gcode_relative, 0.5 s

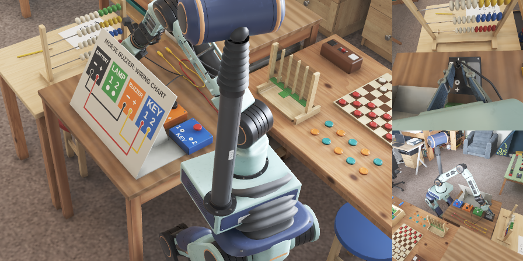R 714 112 778, 56 24 -79, 41 -91 2, 22. Base. Camera -929 705 2110, 63 -36 -69, -46 -89 4

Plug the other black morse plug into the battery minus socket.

G91 G1 X-13.4 Y-6.8 Z32.1 A1.8 B0.2 C-1.7 S21.8
